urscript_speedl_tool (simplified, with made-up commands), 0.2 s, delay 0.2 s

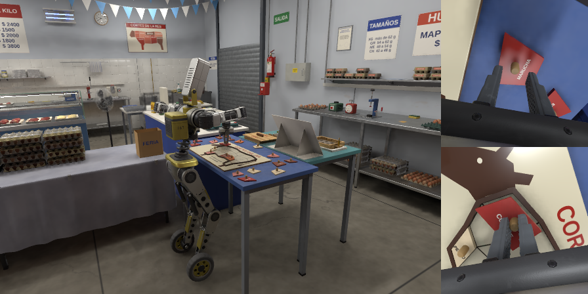R 31 568 2142, -3 99 13, 97 0 25, 12. L -237 578 2270, 0 100 0, -62 0 79, 34. Base. Camera 629, -1 27 96, 100 2 0

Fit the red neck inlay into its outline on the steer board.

right: speedl(in_tool([0.000, 0.001, 0.003, 0.00, 0.00, 0.00]), a=5)
right: rq_move(254)
left: speedl(in_tool([0.000, 0.000, 0.000, 0.00, 0.00, 0.00]), a=5)
left: rq_move(175)
set_base([0.000, 0.000, 0.00])
